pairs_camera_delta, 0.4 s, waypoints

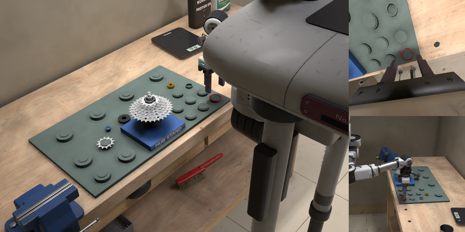R 135 -101 1364, 4 79 61, 76 -42 50, 52. Base. Camera 840, -6 -79 -62

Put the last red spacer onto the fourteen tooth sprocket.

position x=+4 y=+31 z=+24 rotation rx=+0.3 ry=+0.1 rz=-0.1 | base forward=+0 left=+0 turn_left=+0.0
